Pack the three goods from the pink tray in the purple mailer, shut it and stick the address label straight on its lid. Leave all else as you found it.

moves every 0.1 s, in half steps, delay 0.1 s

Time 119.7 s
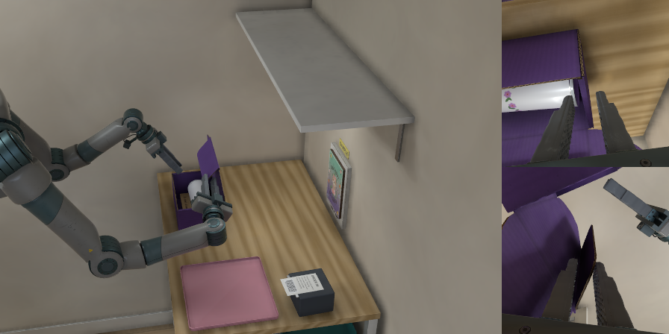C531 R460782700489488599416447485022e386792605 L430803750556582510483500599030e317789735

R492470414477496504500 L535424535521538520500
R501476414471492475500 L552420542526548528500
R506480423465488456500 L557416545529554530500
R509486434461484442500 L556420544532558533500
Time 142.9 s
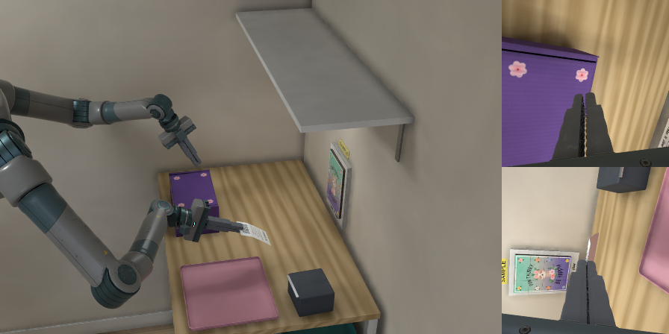C531 R487795646592534519467594493000e407768548 L448792741545589507577457547004e339751763

R418492612502502496500
R418494612503502495500
R418494612e479546618
R418494612500500496500e479540618
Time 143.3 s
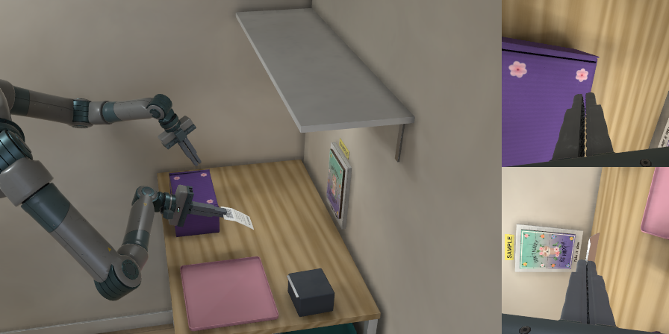C531 R473794666593532518469595494000e404779567 L448792741545589507577457547004e339751763

R421492612500500496500e475534621
R421492612500502496500e469532622
R419492611e464526624
R418494612502502496500e461520622
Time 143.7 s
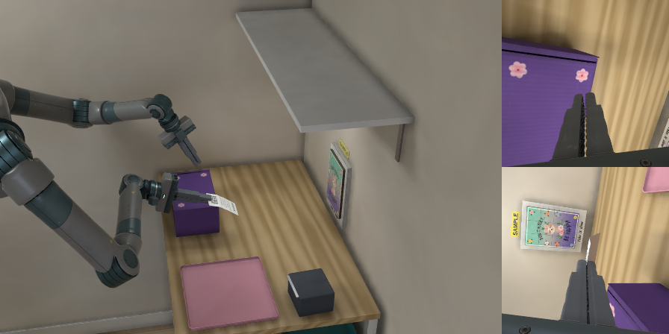C531 R460793685594530517471596494000e400785587 L447792741545589507577457547004e339751763

R419494611502500496500e457514620
R419494611502500496500e455508619
R420492609500500496500e454502618
R421492607e451496615
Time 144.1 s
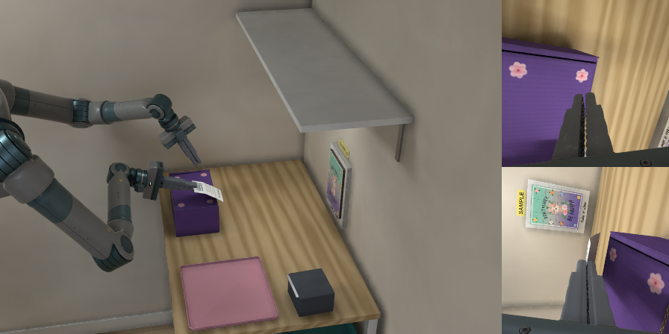C531 R447793704595528517473596495000e393788607 L447792741545589507577457547004e339751763

R431494592500500496500e455494599
R445494570e464492578
R468496542
R486496517502500501500
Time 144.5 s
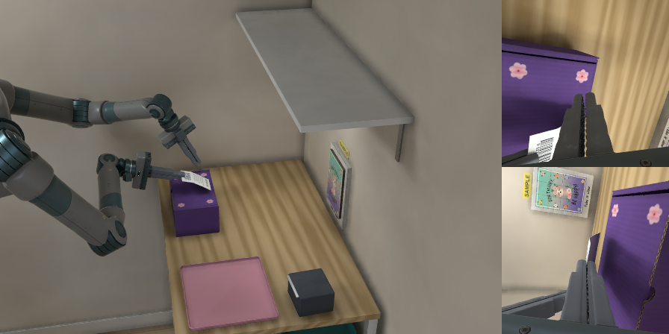C531 R436792720595525516475597495000e385788624 L447792741545589507577457547004e339751763

hold
L499498497
hold
hold
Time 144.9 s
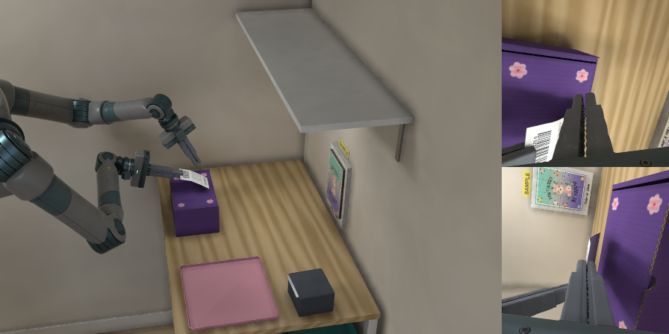C531 R435792721595526516474597496000e383787627 L447792741545589507577457547004e339751763

hold
hold
R500498496
R501498494
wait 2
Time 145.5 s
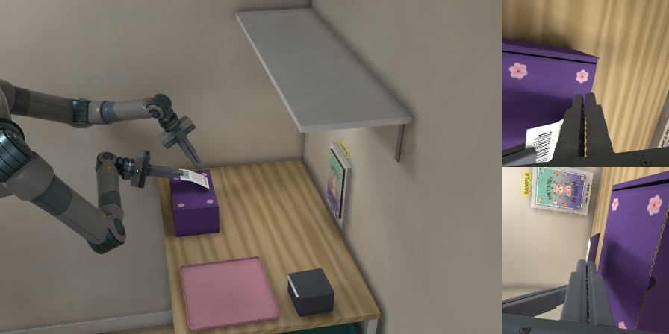C531 R436792721595526516474597496000e384787627 L447792741545589507577457547004e339751763

hold
R496514498 L505504478
R495530497 L511510458
R490540497 L519516440
R489538494 L521518436500498500500
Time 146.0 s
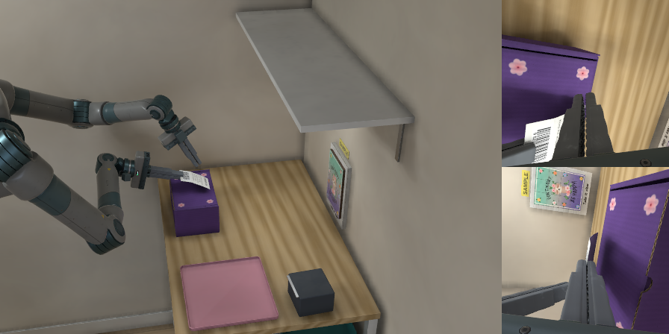C531 R435794721595526516475597496000e383788626 L448793739545589507577457547004e340752762

R489534494500498500500 L521518436
R489532494 L520520438500498500500
R489532496 L520526447
R489530496 L519536453
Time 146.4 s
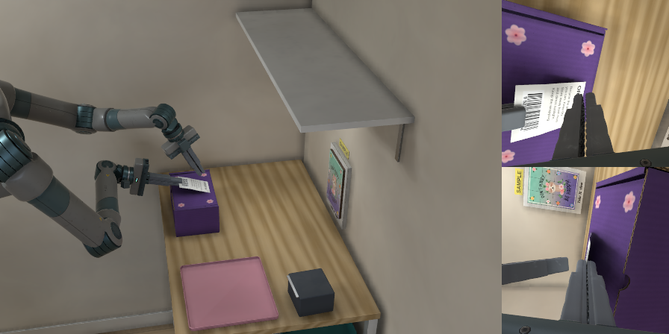C531 R434800721595526517475597495000e381790625 L452797729545589507577457548004e345754755

R492520498 L515542472
L513542484
L509536496
L507528499
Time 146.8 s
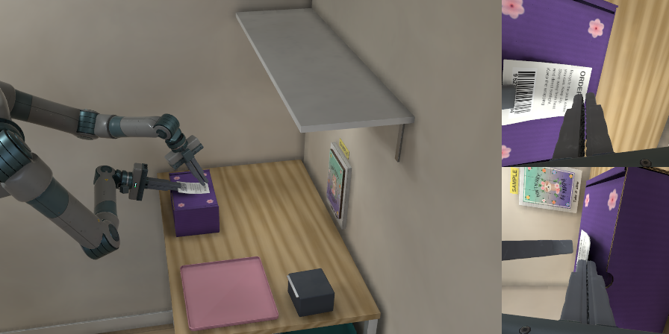C531 R433805720595526517475597495000e379791624 L455803723545589508577458548004e347756750

L503516499
L500508500
hold
hold
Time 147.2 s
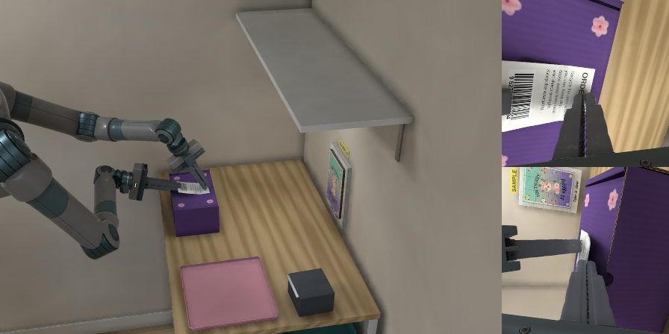C531 R433805720595526517475597495000e379791624 L456807723545589508577457548003e347757749

R498496499500500500510
R495492497500500500509
R472486494
R446480486e485506499 L498502499
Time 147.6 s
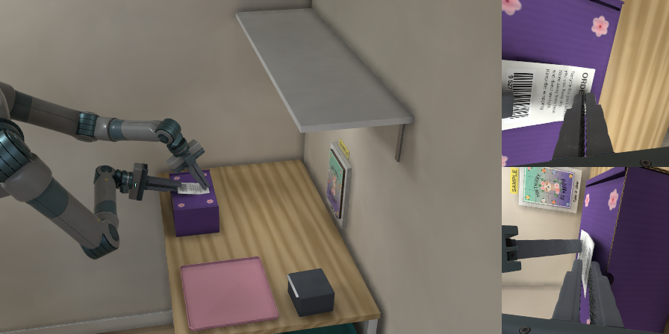C531 R433804720595526517475597495008e379791625 L456807723545589508577457548004e347757749

R423476474e477514492 L494490499
R426470457e479516480 L486478497
R447470430e487522452 L461478492
R470468404500502500540e480530423 L443486487
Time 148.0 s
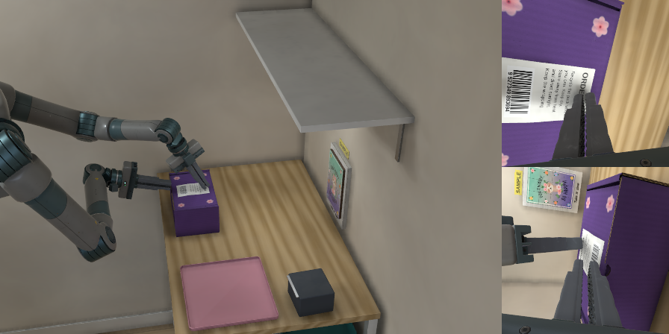C531 R423801717595526517474597495008e376793623 L455806723545589508577458548004e347757749

R492468386501502498540e483532402 L448510487
R503470378501502498540e468534391 L470524493
R507470379501500498540e478524390
R510472382499502497540e491514395 L498510499
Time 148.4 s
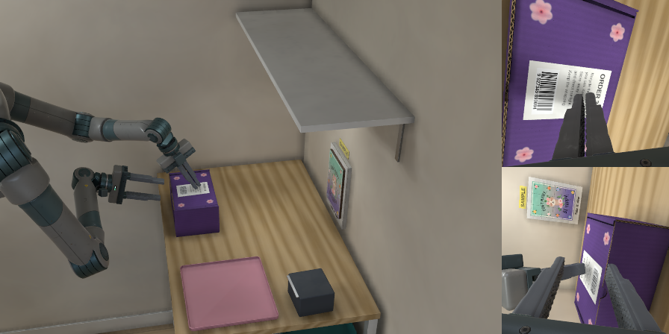C531 R419796700595526517474596496056e373798608 L447806721545589508576457548004e342760752

R507476399499502497514 L494490499
R506482423 L484478496
R503488454 L459478491
L438488489
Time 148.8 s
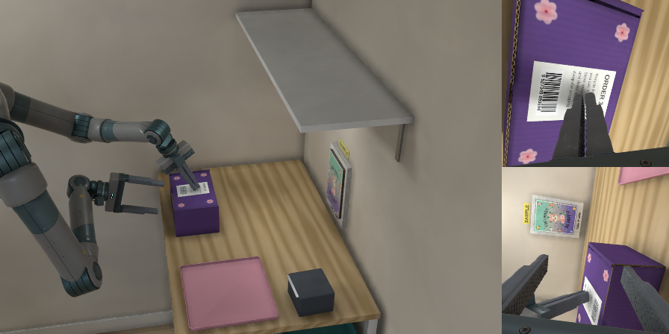C531 R420792683595526517475597495100e371800591 L446806721545589508577457548004e341761753

L442510489
R496498500500500500500 L464524494
L488524498
L498514499
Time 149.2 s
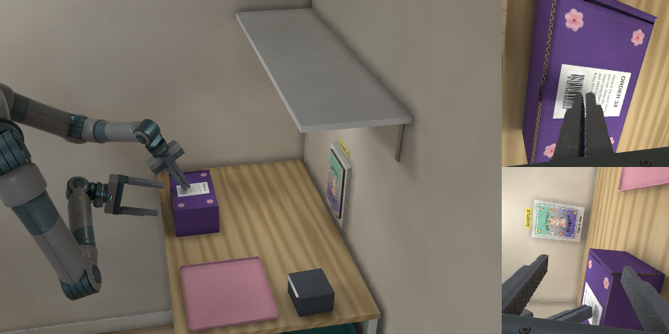C531 R420791680595525517475597495100e372800589 L438806720545589508576457548004e335763755

R501498498
hold
hold
hold
L501486498
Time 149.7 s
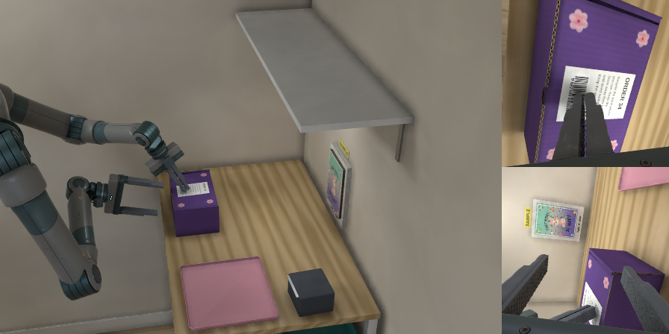C531 R420791680595526517475597495100e372800589 L438807720545589508577457548003e335764755

L499468497500500500540
L491442491500500500540
L481424485500500500540
L473406478500500500540
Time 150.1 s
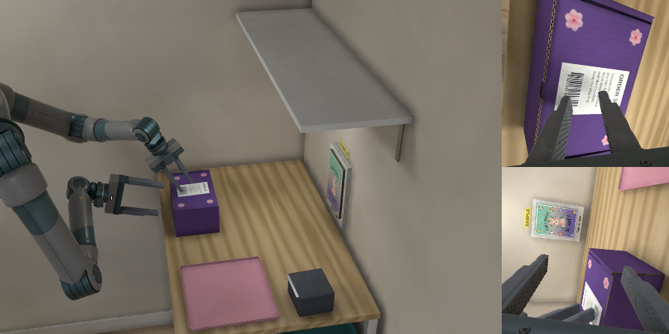C531 R420791680595526517475597495100e372800589 L437802719545589508577457548045e336762756

L468398476500500500540
L470404476500498500525
L476424482
L484454487
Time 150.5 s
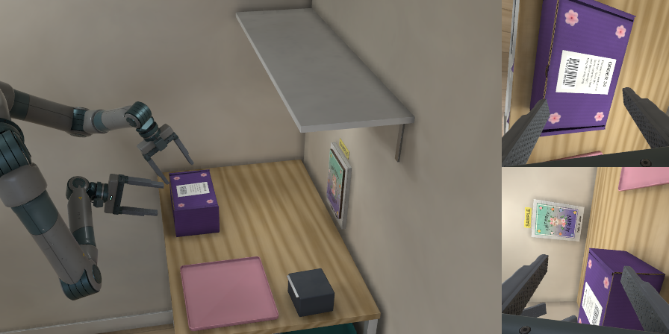C531 R420791680595526517475597495100e372800589 L432786715545589508576457549100e339757758

hold
hold
L498498499
hold
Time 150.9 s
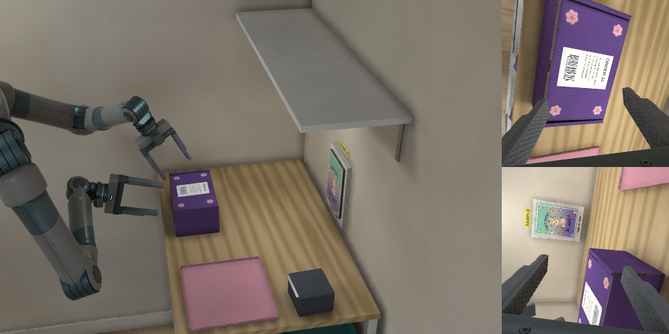C531 R420791680595526517475597495100e372800589 L431782715545589508576457549100e341755758

hold
hold
hold
hold
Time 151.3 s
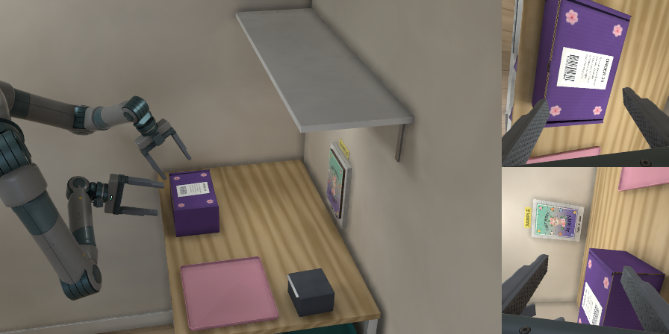C531 R420791680595526517475597495100e372800589 L431782715545589508576457549100e341755758

hold
hold
hold
hold
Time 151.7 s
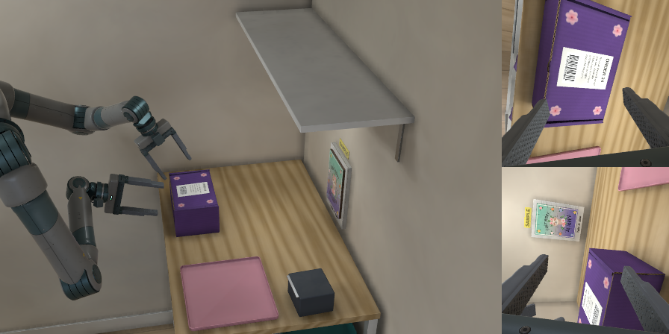C531 R420791680595526517475597495100e372800589 L431782715545589508576457549100e341755758

done
